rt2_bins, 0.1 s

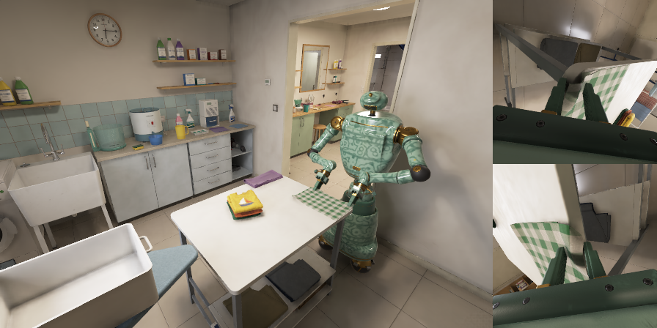R 455 -122 804, 67 0 -74, -74 -1 -67, 28. L 455 144 806, 68 -1 -74, 74 0 68, 28. Base. Camera 1729 707 1637, -56 -73 -40, -79 62 -2

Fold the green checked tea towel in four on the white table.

0 127 128 129 128 128 128 208 127 128 130 128 128 128 208 128 128 128
